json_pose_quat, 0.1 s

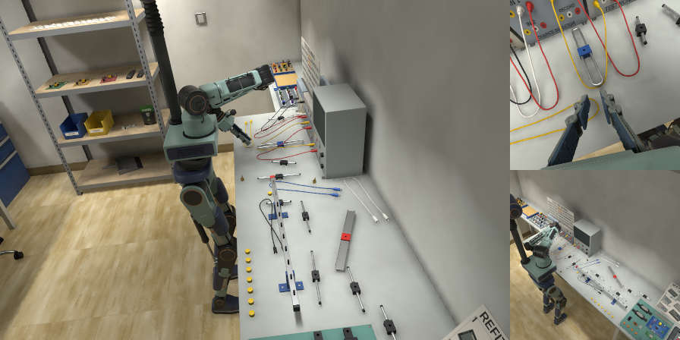R 230 279 51, 64 -9 -76, -15 -99 -1, 26. Base. Camera 250 -1471 994, 0 84 -55, 99 -7 -10
{"arm": {"position": [0.230, 0.279, 0.051], "rotation": [0.021, 0.936, -0.070, 0.344], "gripper": 0.026}, "base": [0.000, 0.000, 0.000]}

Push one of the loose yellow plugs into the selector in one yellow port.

{"arm": {"position": [0.229, 0.279, 0.051], "rotation": [0.022, 0.936, -0.069, 0.344]}}
